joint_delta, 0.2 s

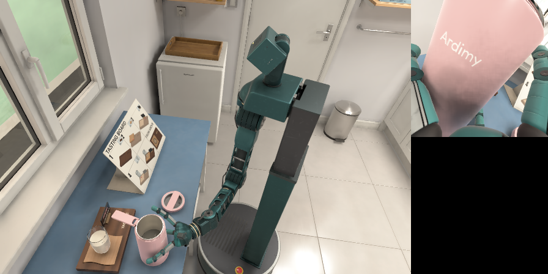R joints -89 3 96 -72 -23 157, 260 483 109, 89 45 6, 45 -89 3, 148, tips 0 -109 138, 89 51 143, -88 51 144. Torso joints 556. Base. Camera -127 847 1074, 32 -67 -67, -88 -47 4

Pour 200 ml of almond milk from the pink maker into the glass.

R483493515515474481500t500499499i499500500m500500500
